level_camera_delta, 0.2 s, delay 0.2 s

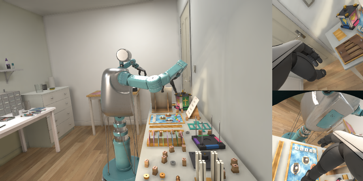R 239 237 1232, 0 100 0, -77 0 64, 96, tips 15 -12 123, 21 106 124, 4 106 125. L 65 173 1949, 0 100 0, -100 0 -3, 20, tips 15 -29 124, 21 -64 125, 4 -64 125. Base. Camera 507, -1 17 99, 100 8 0

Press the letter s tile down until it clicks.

R498487492500498500499t501501500i501500500m500500500 L500500500500500500501t500500500i500500500m500499500
